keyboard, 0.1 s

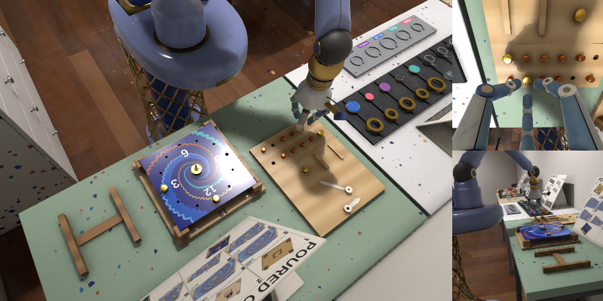R 221 657 483, 0 100 0, -100 0 -6, 25, tips 0 -21 147, 18 10 146, -18 10 147. Base. Camera 715, 1 86 50, 100 -1 0

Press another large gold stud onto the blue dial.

> d1 f1 w1 x1
